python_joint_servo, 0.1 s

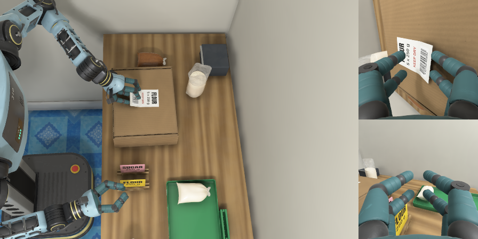R joints -45 21 -2 131 4 11 98, 409 -199 209, 95 29 9, 29 -96 2, 14, tips 18 -15 131, 19 16 131, -19 16 131, -19 -15 131. L joints 19 61 -49 132 18 -66 65, 455 193 131, 64 -10 -76, -76 -1 -65, 39, tips 19 28 131, 19 -28 131, -19 -28 131, -19 28 131. Torso joints 763. Base. Camera 459 -496 1465, 12 40 -91, 99 -9 9
right.servo_j([-0.794, 0.367, -0.030, 2.291, 0.074, 0.200, 1.705])
right.gripper.move(0.014)
right.move_thumb(0.018, -0.015, 0.131)
right.move_index(0.019, 0.016, 0.131)
right.move_middle(-0.019, 0.016, 0.131)
right.move_ring(-0.019, -0.015, 0.131)
left.servo_j([0.328, 1.060, -0.850, 2.309, 0.321, -1.152, 1.128])
left.gripper.move(0.039)
left.move_thumb(0.019, 0.028, 0.131)
left.move_index(0.019, -0.028, 0.131)
left.move_middle(-0.019, -0.028, 0.131)
left.move_ring(-0.019, 0.028, 0.131)
torso.move(0.763)
base.move(0.000, 0.000, 0.000)

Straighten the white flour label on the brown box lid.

right.move_thumb(0.018, -0.016, 0.131)
left.servo_j([0.312, 1.082, -0.845, 2.345, 0.316, -1.162, 1.147])
